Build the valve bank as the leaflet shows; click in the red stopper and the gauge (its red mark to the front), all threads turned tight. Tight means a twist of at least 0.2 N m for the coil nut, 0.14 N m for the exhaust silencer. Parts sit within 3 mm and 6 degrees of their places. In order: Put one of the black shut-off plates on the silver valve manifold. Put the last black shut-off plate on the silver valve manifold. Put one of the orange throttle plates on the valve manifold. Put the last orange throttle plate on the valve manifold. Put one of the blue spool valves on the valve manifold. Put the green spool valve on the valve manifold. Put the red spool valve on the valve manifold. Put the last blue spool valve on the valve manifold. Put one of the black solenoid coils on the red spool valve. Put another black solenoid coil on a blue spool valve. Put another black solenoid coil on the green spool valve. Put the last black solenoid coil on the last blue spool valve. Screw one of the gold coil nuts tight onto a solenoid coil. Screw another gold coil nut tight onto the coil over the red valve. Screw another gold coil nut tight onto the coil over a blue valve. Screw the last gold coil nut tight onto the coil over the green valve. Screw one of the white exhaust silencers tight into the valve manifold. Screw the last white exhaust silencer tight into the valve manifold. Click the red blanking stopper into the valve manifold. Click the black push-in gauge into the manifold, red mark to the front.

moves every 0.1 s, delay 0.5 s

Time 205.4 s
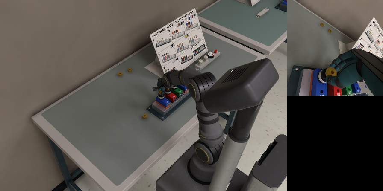C546 R522767512500600500479500598018t513525604i520555605m505555605e550675426

R500500501
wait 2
R501500501t501508498i500497500m500496499
R501500501500499500500t500501500i500499500m500499500
Rt500499500i500501500m500501500
R499500502t500499500i500502500m500502500
R494500507500501500500t500499500i500502500m500502500
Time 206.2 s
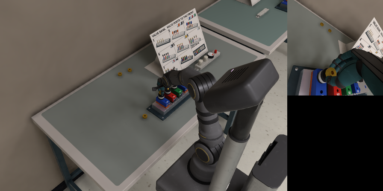C546 R522767512501600500479500598018t513523604i520554605m504554605e550675426

R487501514t500498500i500503500m500503500
R485501519t500494500i500506500m500507500
R488501520
R495500521t501502499i500504500m501504500
R503500519t500507499i500502500
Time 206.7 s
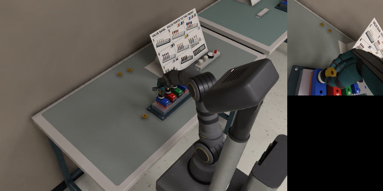C546 R522767512501600500478500598022t513521605i520556605m504556605e550675427

R510500516t497509499
R516500510t495510499
R519500502t492508499
R519500494t490503499
